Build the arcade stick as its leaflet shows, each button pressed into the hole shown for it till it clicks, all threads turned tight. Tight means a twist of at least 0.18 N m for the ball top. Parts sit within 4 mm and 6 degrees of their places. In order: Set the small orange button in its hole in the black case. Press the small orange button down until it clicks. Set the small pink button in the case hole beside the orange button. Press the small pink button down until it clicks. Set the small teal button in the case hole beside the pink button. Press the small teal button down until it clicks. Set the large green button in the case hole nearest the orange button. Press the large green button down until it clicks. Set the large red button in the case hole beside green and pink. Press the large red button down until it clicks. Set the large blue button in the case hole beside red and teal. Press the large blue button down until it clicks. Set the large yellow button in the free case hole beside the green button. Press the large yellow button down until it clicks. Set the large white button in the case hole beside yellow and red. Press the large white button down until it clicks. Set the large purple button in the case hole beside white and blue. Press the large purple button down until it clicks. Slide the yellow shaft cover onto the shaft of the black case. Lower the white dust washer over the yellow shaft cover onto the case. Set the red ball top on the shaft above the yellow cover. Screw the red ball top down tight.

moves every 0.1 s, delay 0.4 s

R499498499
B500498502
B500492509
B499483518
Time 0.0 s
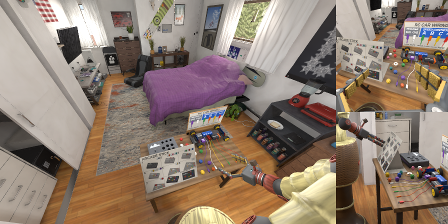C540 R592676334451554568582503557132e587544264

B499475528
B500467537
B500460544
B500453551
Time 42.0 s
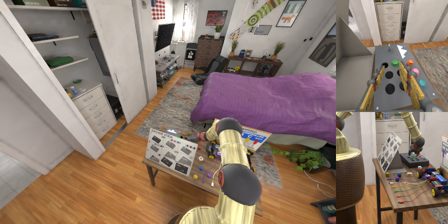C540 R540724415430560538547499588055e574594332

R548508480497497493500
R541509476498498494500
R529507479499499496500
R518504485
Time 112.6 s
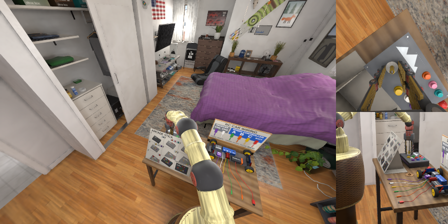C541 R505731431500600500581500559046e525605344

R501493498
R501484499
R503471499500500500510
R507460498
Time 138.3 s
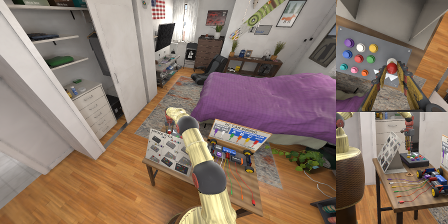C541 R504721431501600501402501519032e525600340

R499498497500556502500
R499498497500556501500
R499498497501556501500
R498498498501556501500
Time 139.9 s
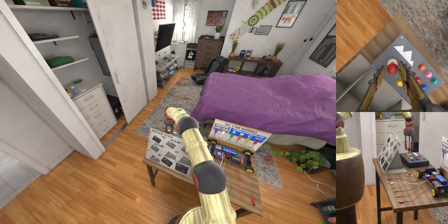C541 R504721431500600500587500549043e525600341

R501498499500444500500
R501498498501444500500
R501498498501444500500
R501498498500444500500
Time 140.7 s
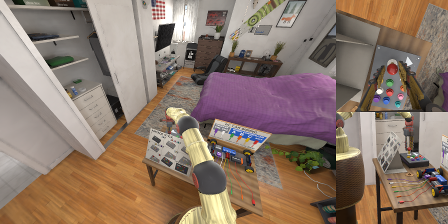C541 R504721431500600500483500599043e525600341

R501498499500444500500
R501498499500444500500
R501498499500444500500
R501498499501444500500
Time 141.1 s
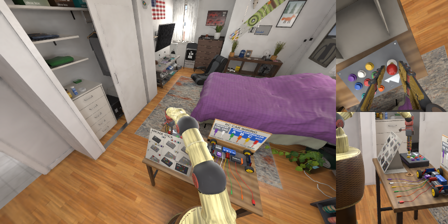C541 R504721431500600500417500555043e525600341

R501498498501444499500
R501498498501444499500
R501498499500444500500
R501498499500444500500
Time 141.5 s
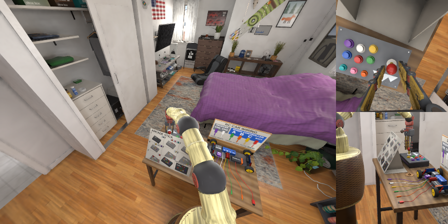C541 R504721431500600500403500477043e525600341

R501498499500444500500
R501498499500444499500
R501498498501444499500
R501498498501444500500
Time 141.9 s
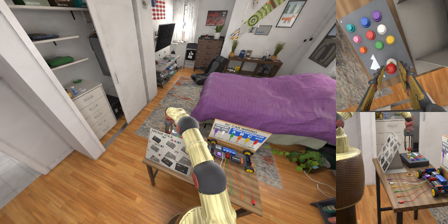C541 R504721431500600500450500414043e525600341

R501497499500444500500
R501498499500444500500
R501498499500444500480
R501498498500444500500
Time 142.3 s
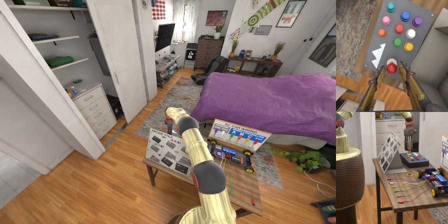C541 R504721431500600500529500404043e525600341

R501498499501448500500
R501499498501467500500
R501498499500487500500
R500498499
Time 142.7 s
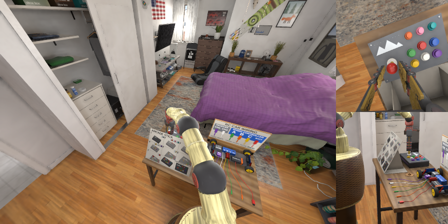C541 R504721431500600500589500455043e525600341

Re497505505
hold
hold
R500498499501523500500
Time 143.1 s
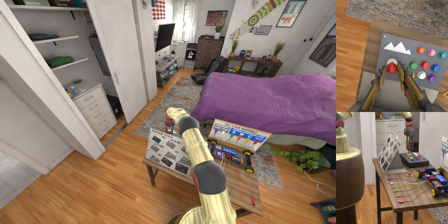C541 R504721431500600500600500494033e525600341

R500498499500545500500
R501498499500556500500
R501498499500557501500
R501498499500556501500
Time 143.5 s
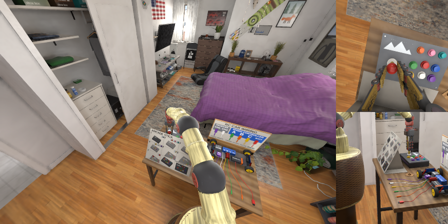C541 R504721431500600500600500491032e525600341

R501498498500556501500
R501498498500556501500
R501498498500556501500
R501498498500556501500
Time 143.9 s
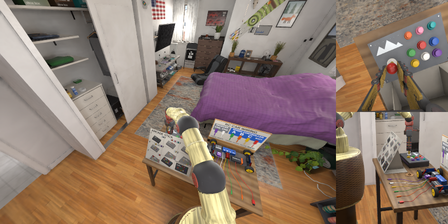C541 R504721431500600500563500422032e525600341

R502498497500557501500
R502498497500557501500
R501498497500556501500
R501498497500556500500
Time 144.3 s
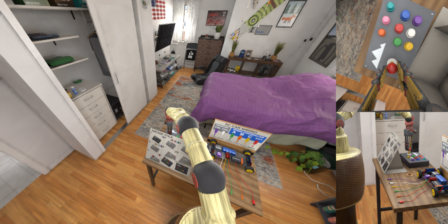C541 R504721431500600500487500401032e525600341

R501498496500556500500
R501498496500556501500
R501498496499556501500
R500498496499556501500
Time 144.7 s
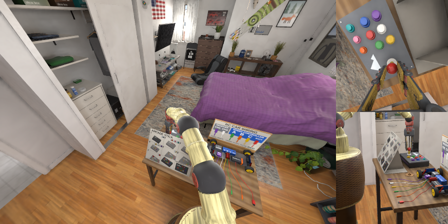C541 R504721431500600500419500441032e525600341

R500498496499556501500
R500498496500556502500
R500498496500556502500
R500497497500556502500
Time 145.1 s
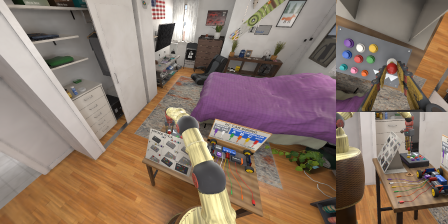C541 R504721431501600501402501519032e525600341

R499497497500557502500
R499497497500557501500
R499497497501556501500
R499497498501556501500
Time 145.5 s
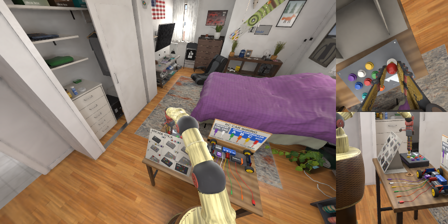C541 R504721431501600500446501584032e525600341

R499497498501556501500
R499497498501556501500
R499497498501552501511
R499497498501534501500
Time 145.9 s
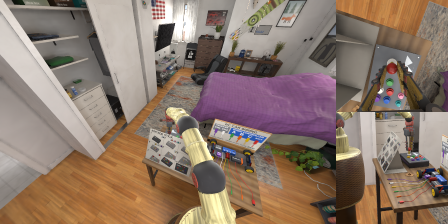C541 R504721431501600500525500597032e525600341

hold
hold
R500497499
hold
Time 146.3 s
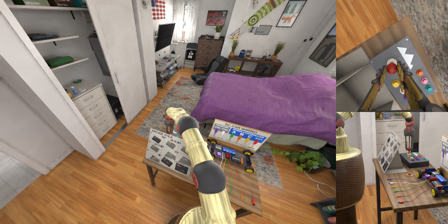C541 R504721431500600500585500553032e525600341

R502499499500496500500
R501499499500478500500
R501498499500458500500
R501498499500448500500
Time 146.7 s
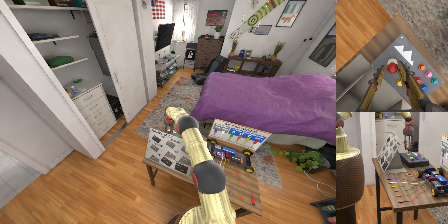C541 R504721431500600500587500549043e525600341

R501498498500446500500
R501498498500445499500
R501497499501445499500
R501498499500445500500
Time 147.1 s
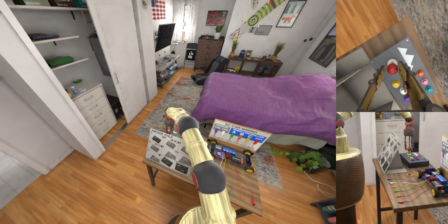C541 R504721431500600500561500579043e525600341

R501498499500446500500
R501498499500446500500
R501498499500445500500
R501498498500445500500
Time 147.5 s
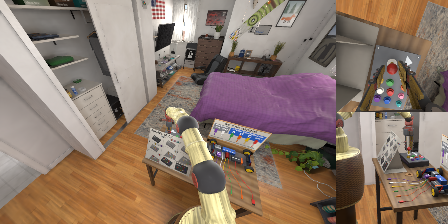C541 R504721431501600500486500599043e525600341

R501498498500446500500
R501498499501446500500
R501498499501445499500
R501498499500445499500
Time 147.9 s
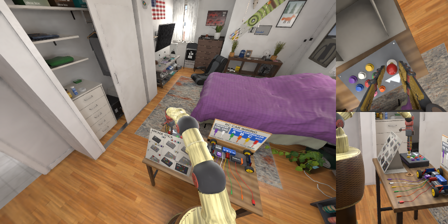C541 R504721431500600500426500567043e525600341

R501498498500445500500
R501498499500446500500
R501498499500446500500
R501498499501445500500
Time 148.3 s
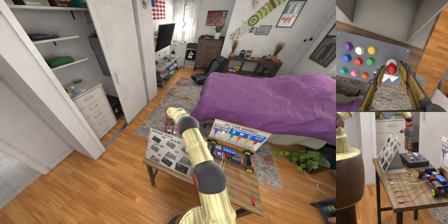C541 R504721431500600500401500484043e525600341

R501498498501445500500
R501498498501446499500
R501497499500446499480
R501498499500445499500
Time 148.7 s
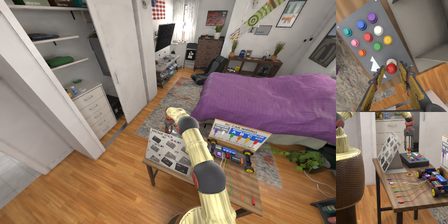C541 R504721431500600500442500419043e525600341

R501498499500449500500
R501499498500467500500
hold
hold
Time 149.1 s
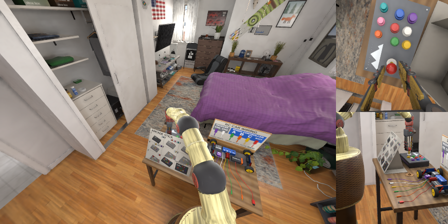C541 R504721431500600500517500401043e525600341

hold
hold
hold
hold
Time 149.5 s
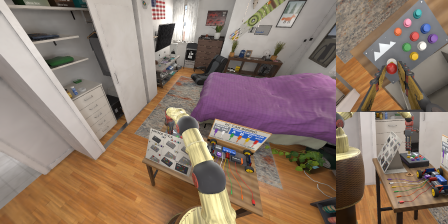C541 R504721431500600500554500416033e525600341

R501498498500520500500
R501498498500540501500
R501498498500549501500
R501498498500550501500
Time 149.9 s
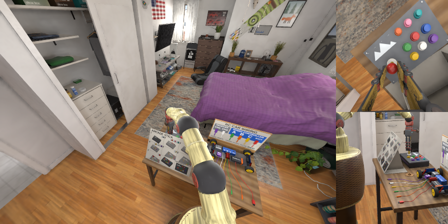C541 R504721431500600500553500415032e525600341

R501498497500551501500
R501498497500551501500
R501498497500551500500
R501498497500551500500
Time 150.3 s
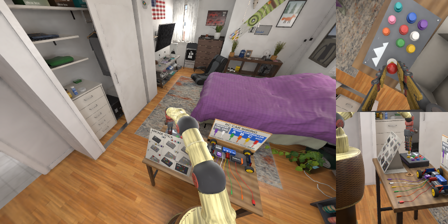C541 R504721431500600500503500400032e525600341

R501498497500551501500
R501498497500551501500
R501498496500550501500
R501498496499549501500
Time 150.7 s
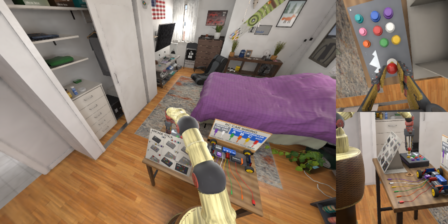C541 R504721431500600500436500423032e525600341

R500498496499542501500
R500498496499534501500
R500498496499529501500
R500498496499528501500
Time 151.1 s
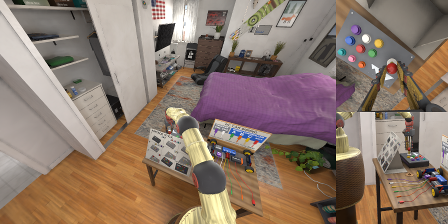C541 R504721431501600501401501484032e525600340

R500498497499528502500
R500498497500528502500
R500498497500528501500
R499498497500528501500
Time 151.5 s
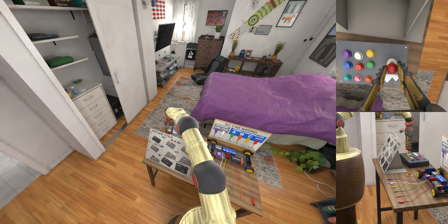C541 R504721431501600501405501532032e525600340

R499498497500529502500
R499498497500529502500
R499498497500528501500
R499498497500527501500
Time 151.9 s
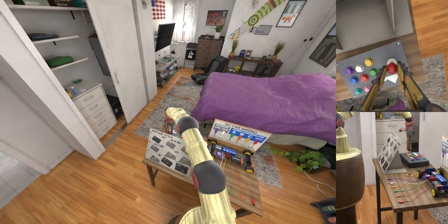C541 R504721431501600500425501566032e525600341

R501498499500490500500
hold
hold
hold
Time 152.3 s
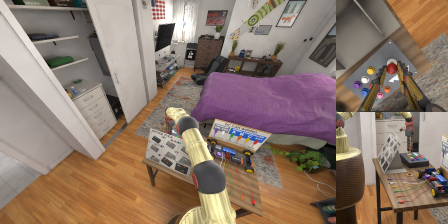C541 R504721431501600500455500589032e525600341

hold
R501498499500510500500
R501498499500519500500
R502498499500523500500
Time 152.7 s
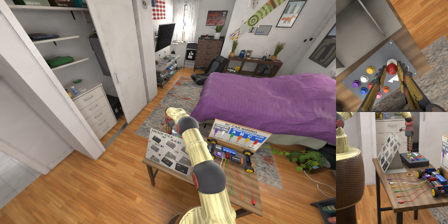C541 R504721432501600500444500583032e525600341

R502498499500522500500
R502498499500515500500
hold
hold
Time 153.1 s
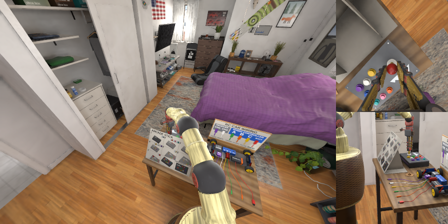C541 R504721432501600500462500592032e525601341

R502498499500502500518
hold
hold
hold
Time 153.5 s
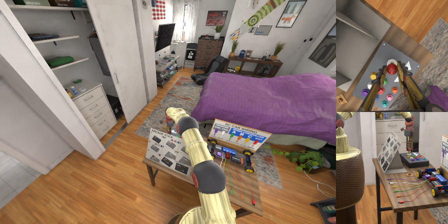C541 R504721432501600500473500596032e525601342

hold
hold
R500497498500500500530
R501489498
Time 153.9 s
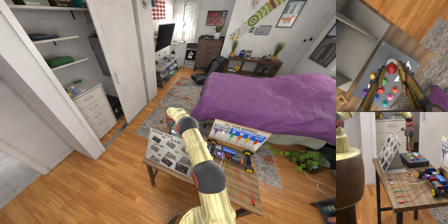C541 R504721432501600500474501597046e525601341

R501480499
R502468499
R503461498500500500540
R508458497501500500540
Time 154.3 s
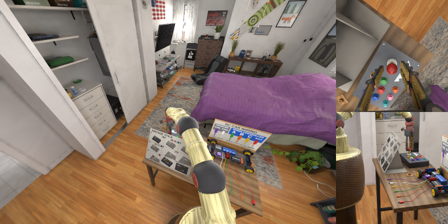C541 R504720431501600499474501597060e525600341

R515461494500500500540
R528468490500500500537
R539475486
R546481484
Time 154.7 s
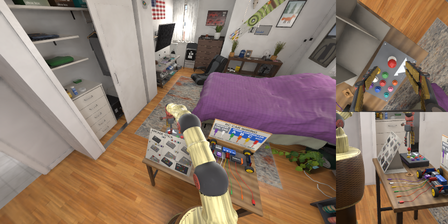C541 R506706431501600500474500597095e527591338

R545483484
R543485484
R538487485
R529490489
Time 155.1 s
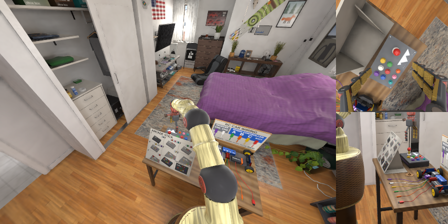C541 R520696426501600501474499597129e534579332

R519493492
R510496496
hold
hold
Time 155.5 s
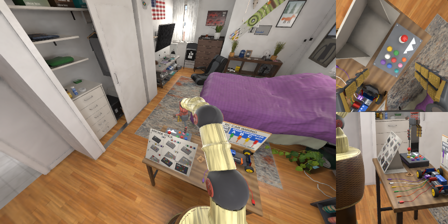C540 R535691421500600501474499597132e541572328

hold
hold
hold
hold
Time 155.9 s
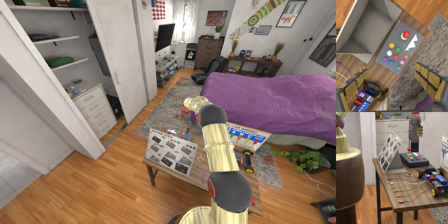C541 R537690420501600500474500597132e543571327

hold
hold
hold
hold
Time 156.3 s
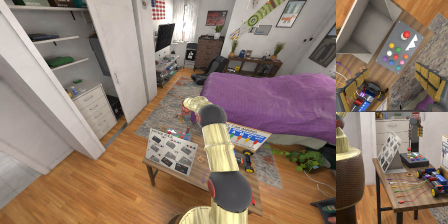C541 R537690420501600500474500597132e543571327

hold
hold
hold
hold
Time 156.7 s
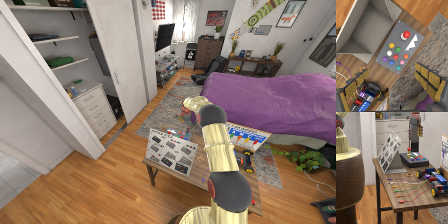C541 R537690420501600500474500597132e543571327

done
